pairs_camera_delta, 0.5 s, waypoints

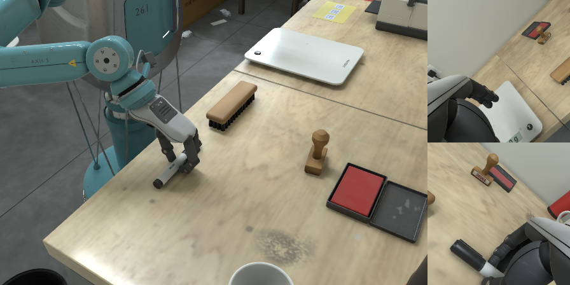R -62 32 755, 4 72 69, 83 36 -42, 17, tips 15 28 124, 21 59 125, 4 60 125. L 36 -399 941, 1 75 66, -85 -34 41, 96, tips 15 12 123, 21 -106 124, 4 -106 125. Camera 536, -1 -75 -66

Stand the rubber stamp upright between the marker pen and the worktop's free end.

R: position x=+23 y=-47 z=-42 grip=+46 thumb thumb_x=+1 thumb_y=-22 thumb_z=+0 index index_x=+0 index_y=+26 index_z=+0 middle middle_x=+0 middle_y=+26 middle_z=+0 | L: position x=+0 y=+0 z=+0
